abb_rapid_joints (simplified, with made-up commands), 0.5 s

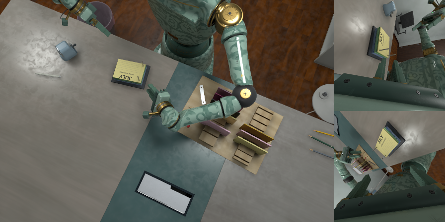R joints 86 65 -48 122 -89 103 -138, 415 -189 985, -12 62 -77, -28 -77 -58, 110. L joints 96 50 -93 92 -49 80 -55, 493 112 888, -35 -86 -37, -59 -11 80, 19. Torso joints 184. Base. Camera 765 429 1991, -20 -17 -96, -59 81 -2
T_ROB_R: MoveAbsJ [85.6,65.4,-48.0,122.2,-89.1,102.6,-138.2], v10, fine, tool0;
T_ROB_R: g_MoveTo 110.0;
T_ROB_L: MoveAbsJ [96.3,49.8,-93.0,91.7,-49.1,79.8,-55.0], v10, fine, tool0;
T_ROB_L: g_MoveTo 19.4;
Set_torso [183.9];
Set_base [0.0,0.0,0.0];

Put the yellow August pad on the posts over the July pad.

T_ROB_R: MoveAbsJ [85.8,65.3,-47.9,122.3,-89.1,102.8,-138.1], v10, fine, tool0;
T_ROB_L: MoveAbsJ [106.2,69.0,-95.2,105.1,-62.4,86.2,-65.8], v300, fine, tool0;
Set_torso [183.0];
